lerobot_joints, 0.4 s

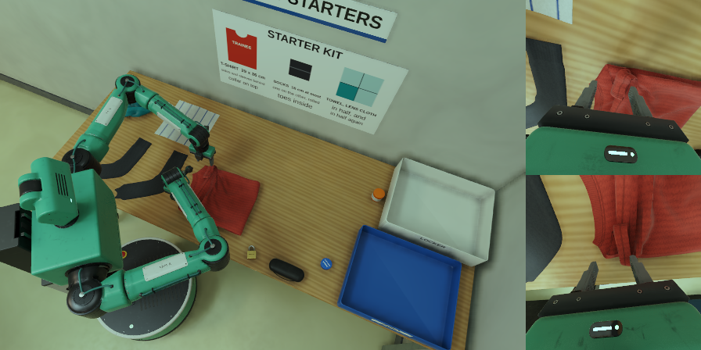R joints 88 -1 -98 105 86 -81 54, 386 143 920, 0 2 -100, 79 -61 -2, 60. L joints 93 60 -104 112 87 -79 104, 529 313 917, 0 0 -100, 79 -61 0, 60. Torso joints 634. Base. Camera 508 -555 2303, 17 45 -88, 95 -30 3
{"right_j1.pos": 88.3, "right_j2.pos": -1.5, "right_j3.pos": -98.2, "right_j4.pos": 104.9, "right_j5.pos": 85.9, "right_j6.pos": -81.3, "right_j7.pos": 54.3, "right_grip.pos": 55, "left_j1.pos": 92.8, "left_j2.pos": 60.0, "left_j3.pos": -103.8, "left_j4.pos": 112.2, "left_j5.pos": 86.8, "left_j6.pos": -78.6, "left_j7.pos": 104.4, "left_grip.pos": 55, "t1.pos": 633.7, "forward.pos": 0.0, "left.pos": 0.0, "turn_left.pos": 0.0}

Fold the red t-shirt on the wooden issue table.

{"right_j1.pos": 88.2, "right_j2.pos": 0.5, "right_j3.pos": -98.1, "right_j4.pos": 104.7, "right_j5.pos": 86.2, "right_j6.pos": -81.3, "right_j7.pos": 52.2, "right_grip.pos": 50, "left_j1.pos": 92.5, "left_j2.pos": 57.7, "left_j3.pos": -103.4, "left_j4.pos": 110.2, "left_j5.pos": 87.2, "left_j6.pos": -78.6, "left_j7.pos": 104.6, "left_grip.pos": 51, "t1.pos": 633.8, "forward.pos": -0.1, "left.pos": 0.0, "turn_left.pos": 0.0}
